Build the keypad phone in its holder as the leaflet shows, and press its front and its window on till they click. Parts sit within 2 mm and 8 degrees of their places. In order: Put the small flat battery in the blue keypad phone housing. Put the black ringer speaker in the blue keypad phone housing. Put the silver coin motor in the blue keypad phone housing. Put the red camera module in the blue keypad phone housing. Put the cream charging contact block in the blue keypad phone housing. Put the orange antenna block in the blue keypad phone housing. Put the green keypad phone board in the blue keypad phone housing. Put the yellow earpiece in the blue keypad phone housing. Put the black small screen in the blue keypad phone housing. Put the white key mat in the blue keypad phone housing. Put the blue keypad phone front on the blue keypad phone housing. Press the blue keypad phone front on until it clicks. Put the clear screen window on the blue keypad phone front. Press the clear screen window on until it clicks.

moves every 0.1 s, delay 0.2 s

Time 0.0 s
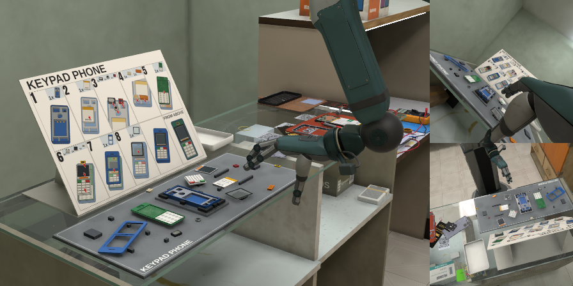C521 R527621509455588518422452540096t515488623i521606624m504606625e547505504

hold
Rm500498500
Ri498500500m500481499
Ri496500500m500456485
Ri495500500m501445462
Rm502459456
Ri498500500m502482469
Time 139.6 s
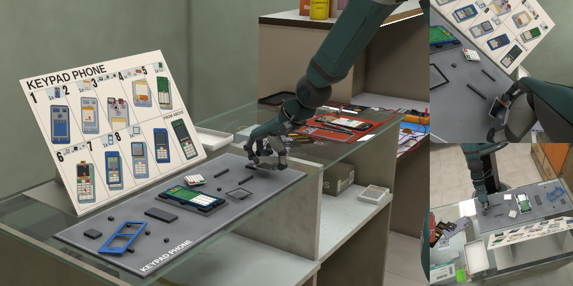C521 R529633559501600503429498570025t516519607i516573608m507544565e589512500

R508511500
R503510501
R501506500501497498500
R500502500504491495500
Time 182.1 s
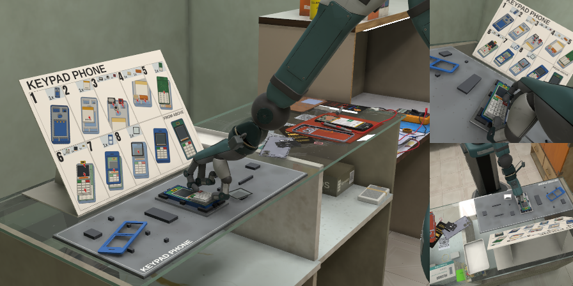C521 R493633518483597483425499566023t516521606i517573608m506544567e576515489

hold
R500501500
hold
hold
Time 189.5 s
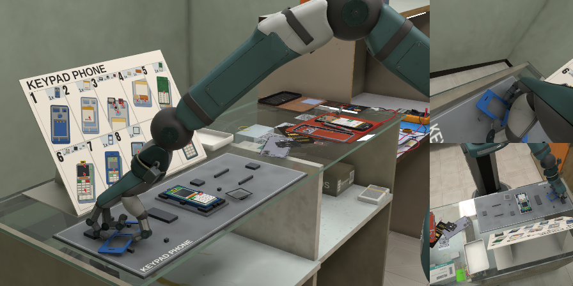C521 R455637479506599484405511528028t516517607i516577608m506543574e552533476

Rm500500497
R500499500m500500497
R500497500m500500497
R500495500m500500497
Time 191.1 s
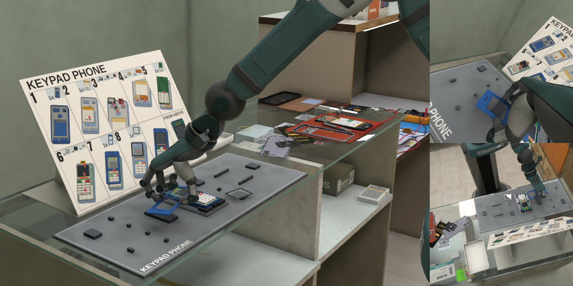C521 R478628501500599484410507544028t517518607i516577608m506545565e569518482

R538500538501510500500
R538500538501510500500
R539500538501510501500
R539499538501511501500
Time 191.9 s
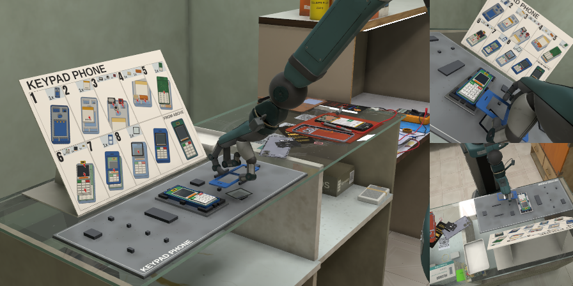C521 R509628531493599487427503568028t517518607i516577608m506545565e586510489

R538500538502512501500
R537502536502511500500
R534504534501510500500
R527509526501508500500
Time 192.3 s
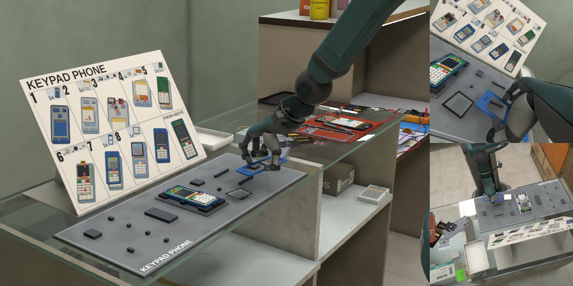C521 R522628544490599490438502578028t517518607i516577608m506545565e592509492

R520514518501506500500
R511518511
R505518506
R502515502
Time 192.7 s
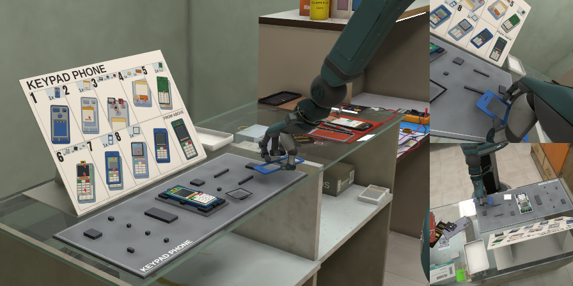C521 R534632555488599492448500585028t517518607i516577608m506545565e594510497

R501511501500501501500
R501506501498506504500
R501502501496512508500
R501502501495517512500
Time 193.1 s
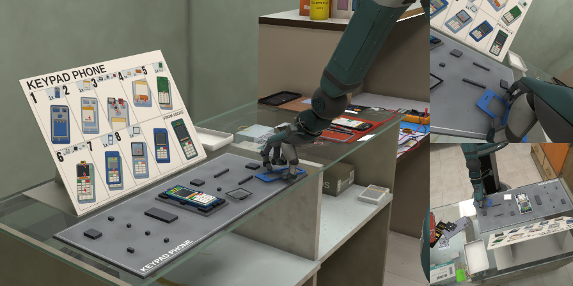C521 R534638556487599493450500586028t517518607i516577608m506545565e591512501

R501502501494520515500
R501502502494521518500
R502503502495521520500
R502503501496519521500
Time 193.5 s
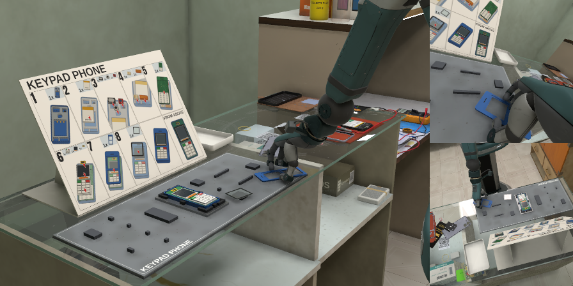C521 R534638557470595491468499595028t516518607i517577608m506545565e590513502

R502503501497516519500t502503500i500494498m500500499
R502503501498510512500
R501502501499504505500
hold
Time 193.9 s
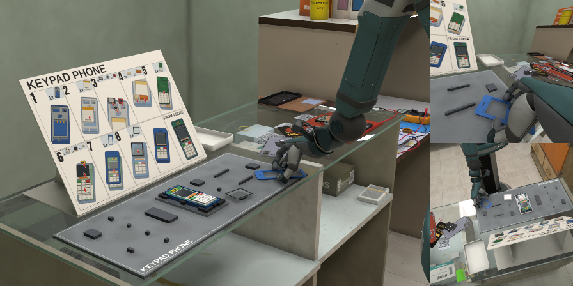C521 R533638557441581498496500600028t516518607i517577608m506545565e588515505

hold
R501499500t501503500i500496499
R501497500t500501500i500499500
R500496501t499499500i500501500
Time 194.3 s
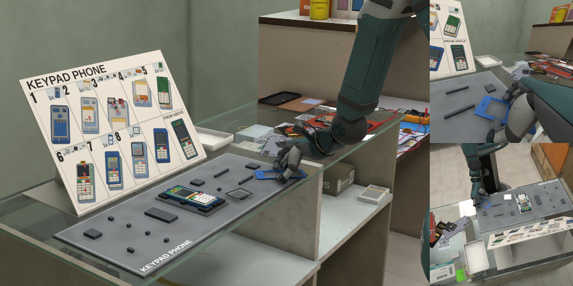C521 R533638557440580499498500600028t516517607i517577607m506545564e588515506

R500495500t499497501i500504502
R500494500t499495504i500506506
R500493500t499495505i499505506m500499504
R500491500501499499500m500499507
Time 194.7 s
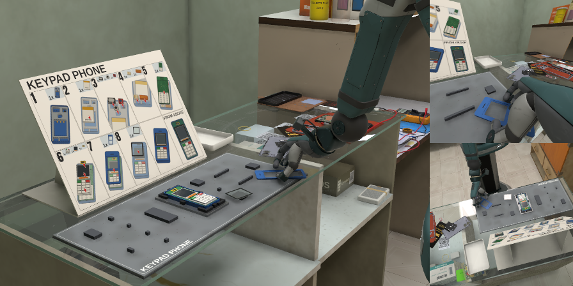C521 R533636557440580499498500600031t516515608i516579609m506545564e589515505

R501489500503497497500t500498503m500499507
R502489500506493493500m500500505
R503492499509488488500m500500503
R503495499513483484500
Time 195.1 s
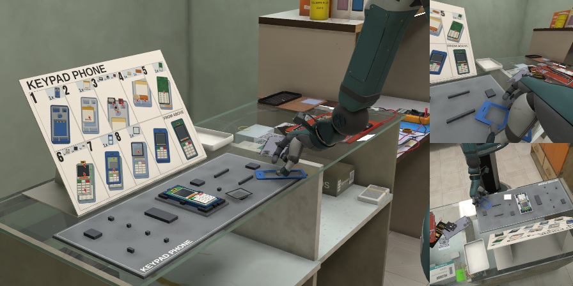C521 R533633557441581499496498600037t515511613i516583614m506543571e591512502

R504497499515479481500m500500501
R504498498517477479500
R505499497517476479500
R505499497517476479500
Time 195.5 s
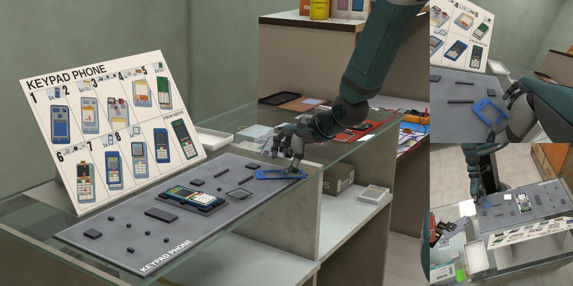C521 R536631557463593504467483593037t516511614i516583614m506543574e594510499

R505499498517476479500
R505500497517476479500
R506500497517475479500
R506500496517475479500
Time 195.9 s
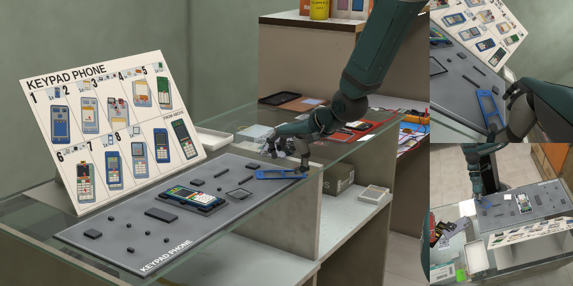C521 R539631557486597517436478574037t516511614i516583614m506543574e596509496

R506500496517475480500
R506501497516478481500
R506501498514481484500
R504501498510486489500
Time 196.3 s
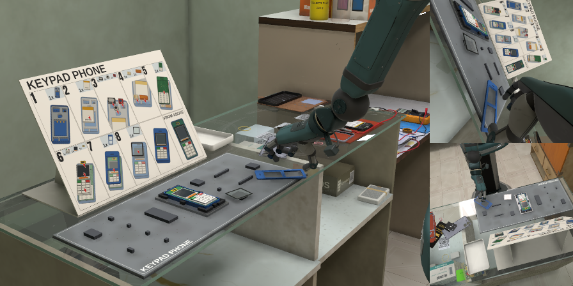C521 R542630556506590543408489537037t515511614i516583614m506543574e597508494

R502501498506491493500
hold
R501500500501499499500
hold
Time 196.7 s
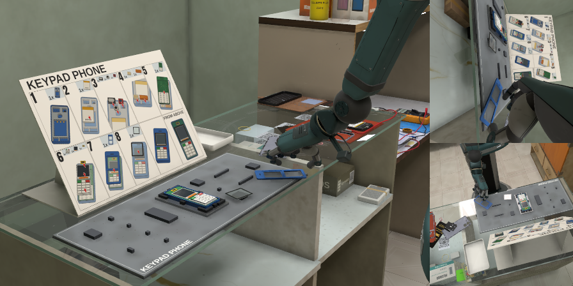C521 R544630556510583556402499519037t515511614i516583614m506543574e597508493

hold
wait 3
R499500502
R499500503
R500503505500500499500
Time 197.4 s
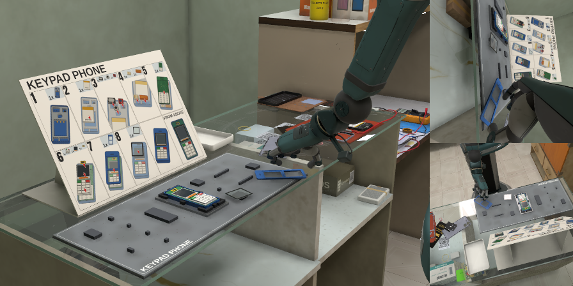C521 R544630556510582556402499518037t515511614i516583614m506543574e597508493

R500506507
R499509506
R499511505501500500500
R500511502
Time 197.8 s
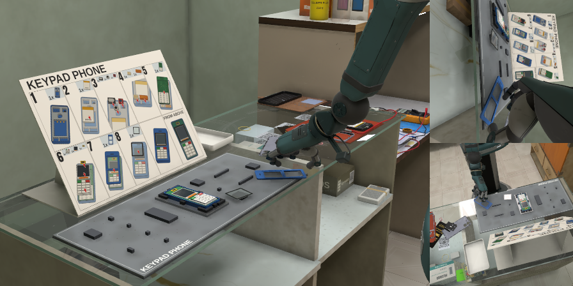C521 R544632558511582556402500519037t515511614i516583614m506543574e595509495

R500508501500500500500
hold
hold
hold
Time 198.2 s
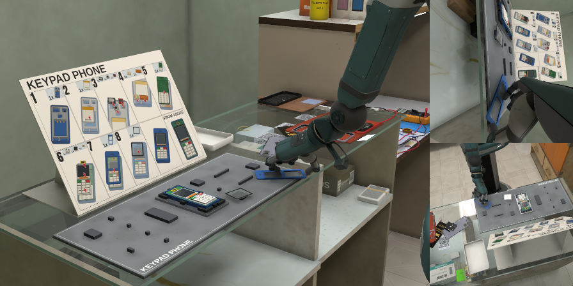C521 R544636559511582556402500519037t515511614i516583614m506543574e592511499

R500504500t500505493i500495493
R500507500
Rt500505494i500496495
Rt500499502i500499501
Rt500501503i500496501m500500499
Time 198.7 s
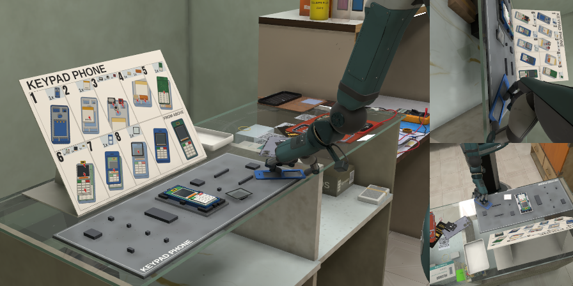C521 R544637559511582556402500519033t516514610i516579610m506543574e591512500

Rt501502503m500500497
R501502500t501504499i501495498
Rm500500497
R501502500499501500500i501496499m500500497
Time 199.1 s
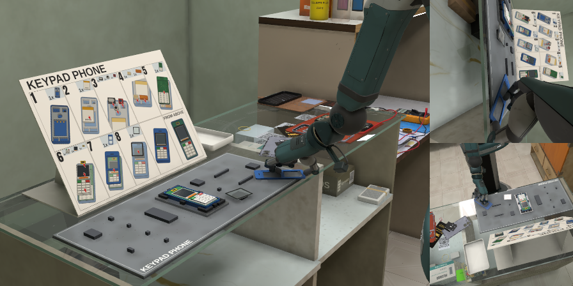C521 R544637559511582557402500519032t514514610i516579609m506543573e591512500

R501501499493506502500m500500497
R500500498486512504500m500500497
R500500497482517505500
R500501496480520507500m500500497
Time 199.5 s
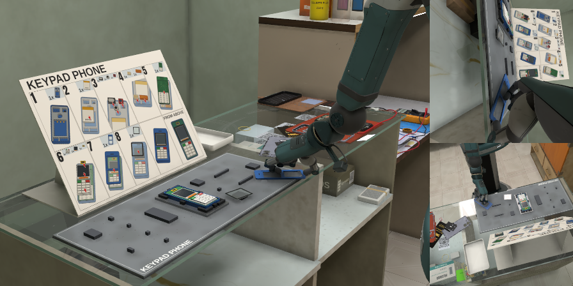C521 R544638559511583555402500520031t514515609i516579608m506543569e591512500

R499501495481522509500
R499501495482524510500
R498501496483525511500t504504500i500496500m500501499
R497502497484525512500
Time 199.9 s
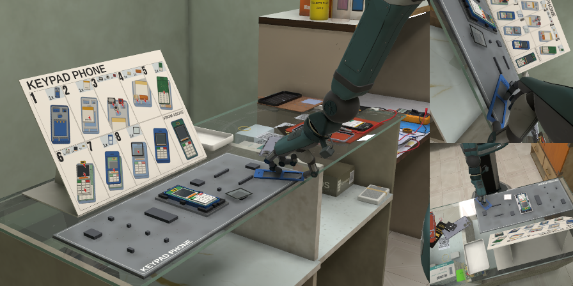C521 R543638556513596526412499547032t513514609i516579608m506543565e593511499

R496502497486525513500
R495502498488525514500t506505499
R494503499490524514500
R494503501491522515500
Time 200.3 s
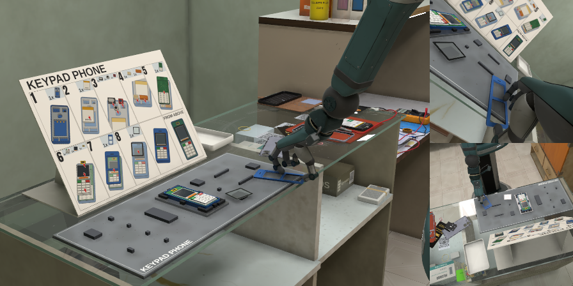C521 R543638553501600501433500574032t507512609i516575608m506544564e594510498

R493504501493520514500t513506500i500498499
R492504502495517513500t516507499
R492503504497511508500
R492501507500505504500t517504500i499503501m500499509
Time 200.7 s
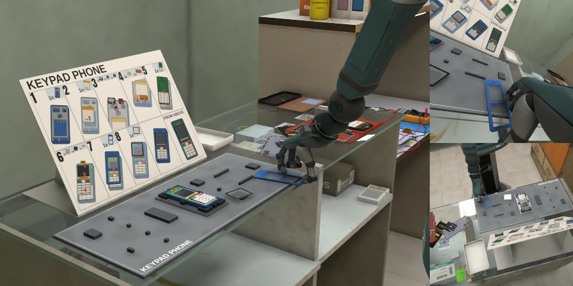C521 R541637550481598490458501591030t499514607i516574608m506544564e594510498

R492498509501502502500t519504500
R493499510t520505499i500503500
Rt514504498m500500503
R502500502t502501500
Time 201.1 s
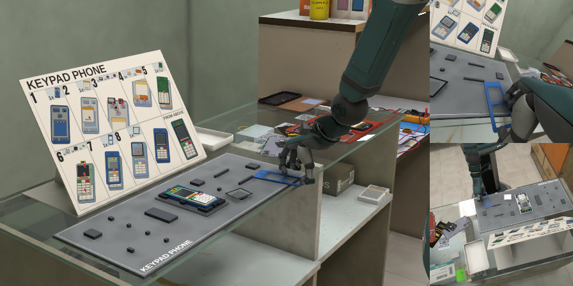C521 R540636549473596490465500594029t506515607i516575608m506543571e594510497

R503498501t498499500m500500501
hold
Rt498499500
hold
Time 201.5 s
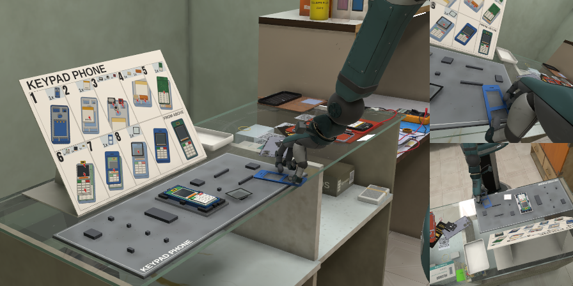C521 R539637551473596490466500594027t518518606i516577607m506543574e594510498

R500499500t499494506i499506507
R500497500t499494506
R500495500
R500493499501499499500t499498502
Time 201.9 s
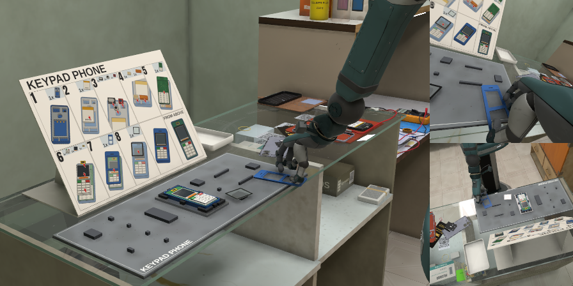C521 R539637551473596490466500594028t516517607i516577607m506543574e594510498

R500491499502496498500
R501492499503493495500
R501494499505489493500
R501496498508484490500
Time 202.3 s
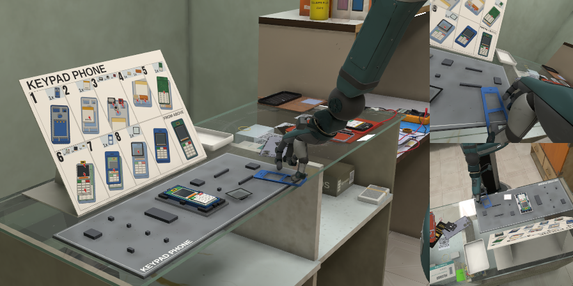C521 R539634551474596491464499593037t515511613i515583614m506543574e596509496

R502497497509481489500
R503497497510481488500
R502497497510480488500
R502498496510480488500
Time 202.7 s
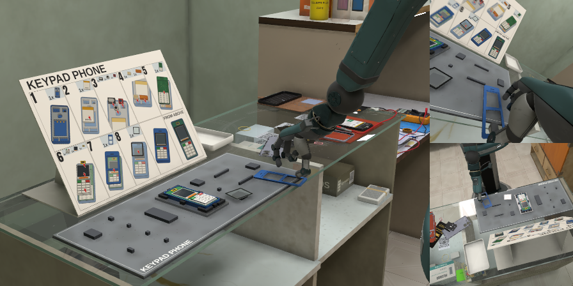C521 R540632551488599497445496584036t515511613i515583614m506543574e597508494

R502498496509481489500
R503498497508483490500
R502499498507485491500
R501499498505489494500
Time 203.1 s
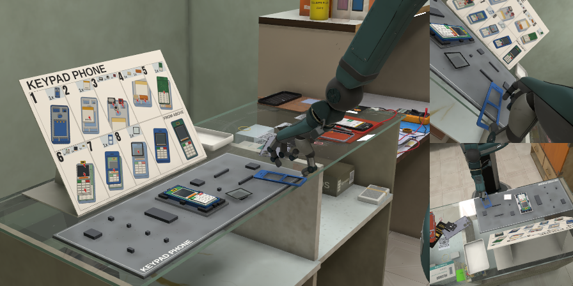C521 R542631550504599510423497564036t515511613i515583614m506543574e598507492

R501499498503494497500
hold
R500500500500499499500
hold
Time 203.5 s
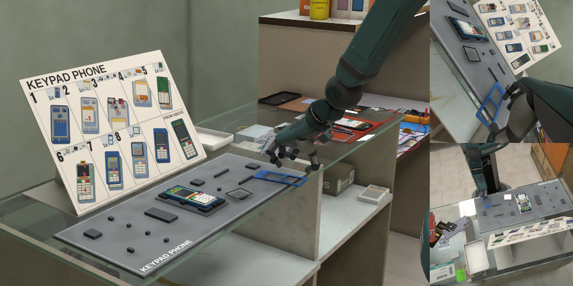C521 R543630550511598519414500551036t515511613i515583614m506543574e599506491

R500500500500500500500
R500500500
hold
hold
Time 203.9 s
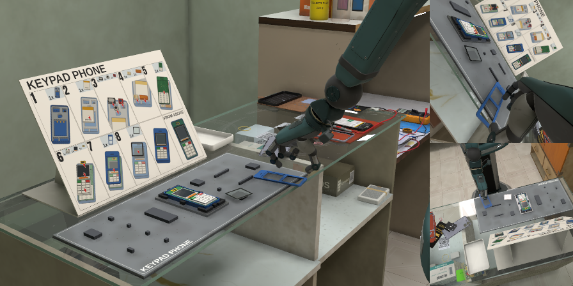C521 R543630549512597520413500550036t515511613i515583614m506543574e599506491

hold
hold
R500503500
R500507499
R500511499
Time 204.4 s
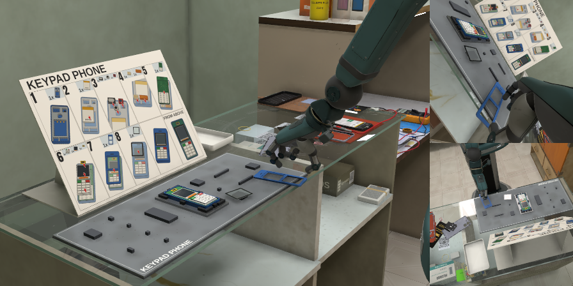C521 R543630549511597520413500550036t515511613i515583614m506543574e599507491

R500513500
R500512500
R500509500
hold
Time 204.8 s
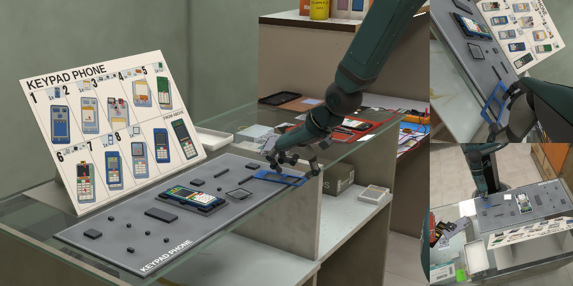C521 R543634549511597520413500550036t515511613i515583614m506543574e596508493

R500501500
hold
hold
R500503500t501505494i500495493
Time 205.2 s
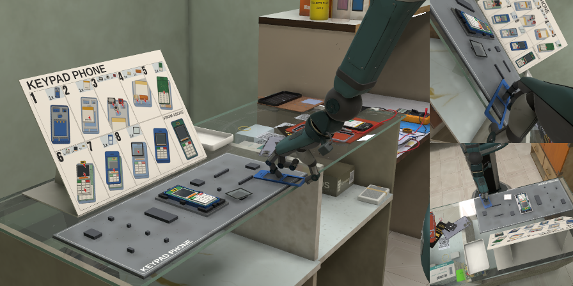C521 R543637549511597520413500550036t515511613i515583614m506543574e595509495

R500506500
R500505500t501504495i501496495
Rt500500501i500500501
Rt500502503i500497502m500500497
Rt500502502i500496501
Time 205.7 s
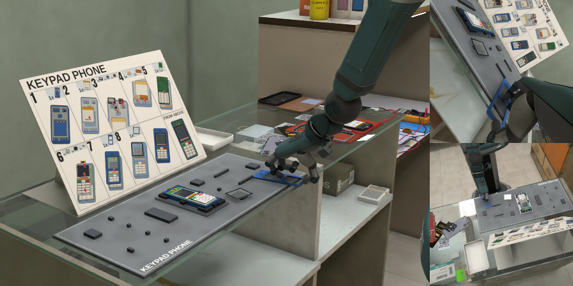C521 R543638549511597520413500550031t516515607i516579608m506543574e594509496

Rt501503499i501496498m500500497
Rm500500497
R500502500499501500500t501503499m500500497
R499501499496506503500m500500497
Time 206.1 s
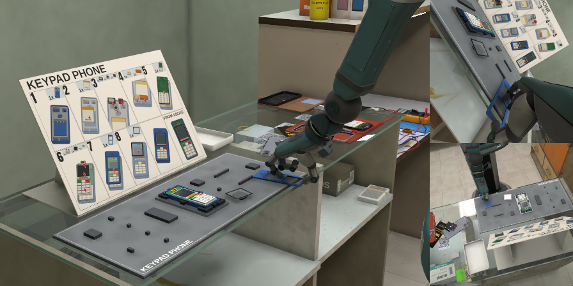C521 R543638549511597520413500550031t515515609i516579609m506543571e594509496

R499500498492513506500
R498500497489518508500i500496500m500500497
R497501497488521510500
R496501497488523512500
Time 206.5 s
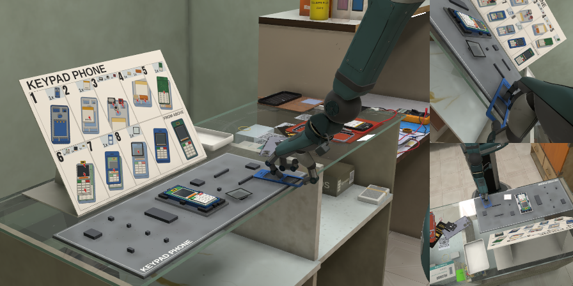C521 R543638549510598515416500555031t514515608i516579608m506543568e594509496

R496501498489523513500t504505499m500501498
R496502499491520512500
R496502501493517511500
R496500503496511507500
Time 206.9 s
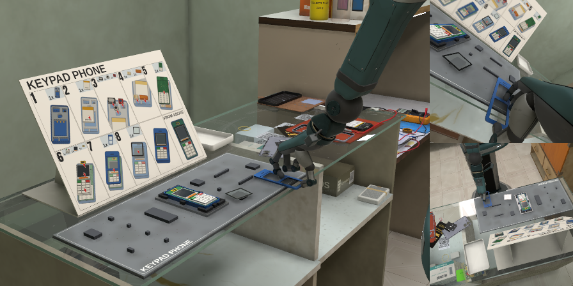C521 R541638546494600496439500579032t510513609i516577608m506544565e594509496

R497499505
R498496506500503502500
R498492507500502501500
R497489506
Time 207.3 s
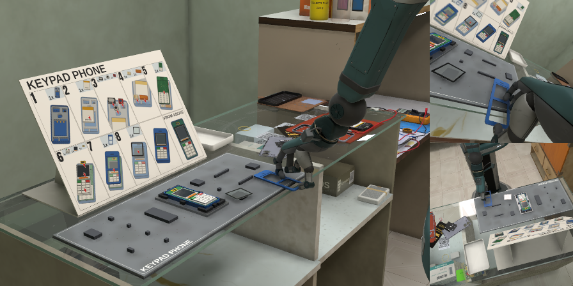C521 R540638544484598490451501587032t509513609i516576608m506544564e594509496

R494487505501500501500
R487486501501498501500
R479487496500496501500
R467488491500494501500t504508498
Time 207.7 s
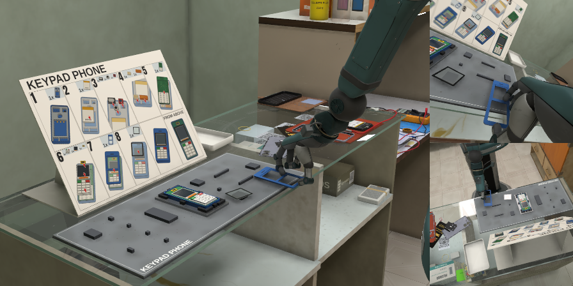C521 R540634544484598490451501587033t511512610i516576609m506544564e596508493

R458491487500491502500
R454494485501490502500
R466497492
R484500498500498501500t498511496i500499499
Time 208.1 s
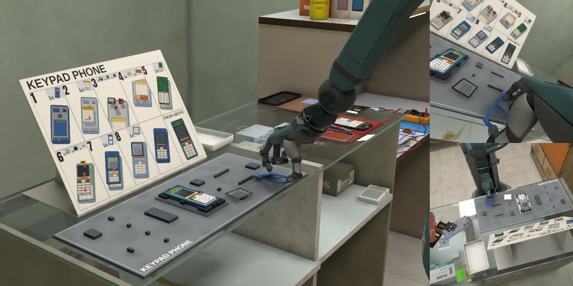C521 R532630538485598488445501583037t515507611i516575608m506544564e596507490

Rt500501498i500502500m500500506
hold
R499500500500500500500m500500506
Rm500500505
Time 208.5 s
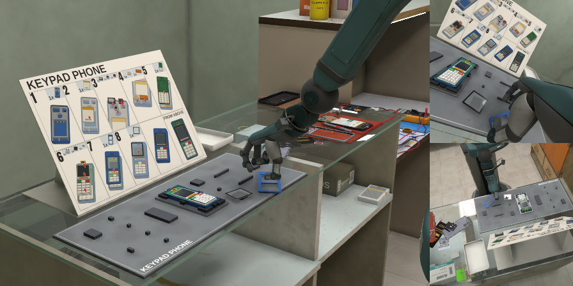C521 R522629535484598488439500579025t516519607i516575607m506544565e593508490

Rm500499504
Rt500501500i500497500
R501500502500501501500t501505500i501495500
R502499504499503502500i501495500
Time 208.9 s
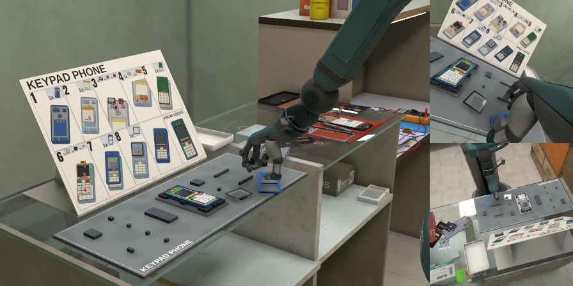C521 R522629535484598488438500579028t516518607i516577608m506544572e593508490

R505498509499507505500i501495500
R509498514498511507500t500502500i500496500
R512500518498514510500
R513501521498517512500t500498500
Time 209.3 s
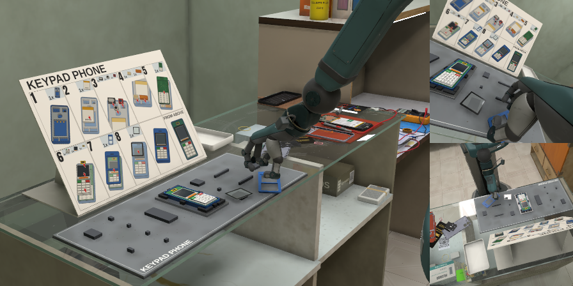C521 R522629537480597488443498582020t517522607i517571608m506543574e593508490

R514502522497517512500t500500499i501497499m500500499
R515503523497517512500t500502500i500499500m500500501
R515503523498517513500t500502499i500498499m500500499
R515504523498517514500t500501500i499501500m500500501
